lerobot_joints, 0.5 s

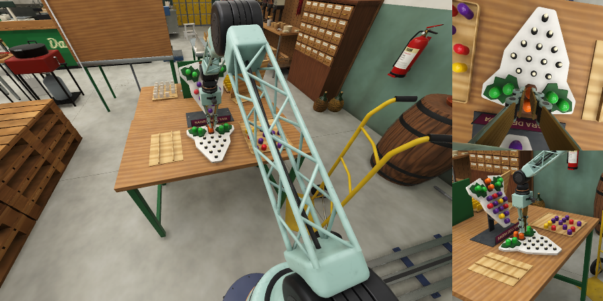R joints -4 57 70 0 53 4, 1001 61 913, 0 0 -100, 0 100 0, 15. Torso joints 158. Camera 59 191 1591, 69 -17 -70, -23 -97 0
{"j1.pos": -3.6, "j2.pos": 57.2, "j3.pos": 70.0, "j4.pos": -0.1, "j5.pos": 52.5, "j6.pos": 3.5, "grip.pos": 8, "t1.pos": 158.1}

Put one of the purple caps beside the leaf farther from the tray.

{"j1.pos": 1.2, "j2.pos": 51.3, "j3.pos": 84.4, "j4.pos": 0.0, "j5.pos": 44.2, "j6.pos": -1.3, "grip.pos": 23, "t1.pos": 158.3}
